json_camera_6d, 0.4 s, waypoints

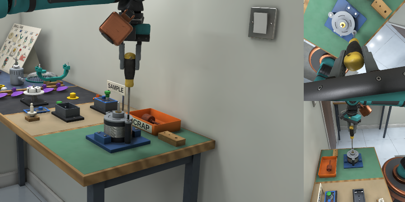R -65 -105 1136, -4 97 25, 100 4 -1, 33. Camera 442, 4 -97 -25
{"arm": {"position": [-0.065, -0.105, 1.136], "rotation": [0.016, -0.250, 0.968, 0.999, 0.042, -0.006], "gripper": 0.033}}

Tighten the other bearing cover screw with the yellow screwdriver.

{"arm": {"position": [-0.063, -0.107, 1.136], "rotation": [-0.813, -0.177, 0.554, 0.580, -0.180, 0.794], "gripper": 0.023}}
